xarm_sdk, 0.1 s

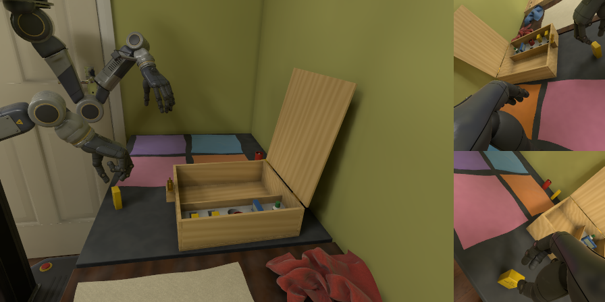R 336 -116 100, 0 0 -100, 93 38 0, 23, tips 15 28 125, 24 66 126, 6 66 126, -10 40 66, -22 39 60. L 434 182 223, 0 0 -100, -57 82 0, 96, tips 15 12 123, 21 -106 124, 4 -106 125, -13 -107 122, -28 -104 102. Base. Camera 509 -787 469, 19 90 -40, 98 -18 5
right.set_servo_cartesian([336.0, -116.2, 99.5, -179.9, -0.1, 112.3])
right.set_gripper_position(200)
right.move_thumb(15.0, 28.2, 124.8)
right.move_index(24.2, 65.8, 125.7)
right.move_middle(6.2, 65.8, 125.9)
right.move_ring(-9.6, 39.8, 66.0)
right.move_little(-21.6, 39.0, 59.6)
left.set_servo_cartesian([433.7, 182.0, 222.8, -179.9, -0.2, -144.9])
left.set_gripper_position(850)
left.move_thumb(15.0, 12.0, 123.1)
left.move_index(21.1, -105.7, 124.2)
left.move_middle(4.0, -106.2, 125.3)
left.move_ring(-12.6, -106.9, 121.5)
left.move_little(-28.2, -104.4, 102.2)
base.move(0.0, 0.0, 0.0)

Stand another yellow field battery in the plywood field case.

right.set_servo_cartesian([336.7, -116.6, 95.8, -180.0, 0.0, 112.2])
right.set_gripper_position(201)
right.move_thumb(14.9, 28.3, 124.8)
right.move_index(24.2, 65.1, 125.7)
right.move_middle(6.2, 65.2, 125.8)
right.move_ring(-9.6, 40.4, 65.2)
right.move_little(-21.5, 39.2, 59.2)
left.set_servo_cartesian([433.5, 182.0, 222.7, -180.0, -0.2, -144.9])
base.move(-0.1, 0.0, 0.0)
